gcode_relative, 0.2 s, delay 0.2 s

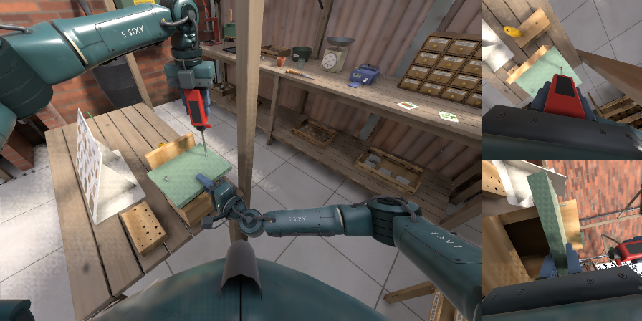R 459 124 210, 68 73 0, 0 1 100, 18. L 565 121 391, -1 -1 -100, -8 -100 1, 42. Base. Head 0 44. Camera 111 0 631, 72 0 -69, 0 -100 0

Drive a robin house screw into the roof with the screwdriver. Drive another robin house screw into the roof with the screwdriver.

T1 G91 G1 X0.0 Y0.0 Z0.0 A0.0 B0.0 C0.0 S0.2
T2 G91 G1 X0.0 Y0.0 Z0.0 A0.0 B0.0 C0.0 S31.8
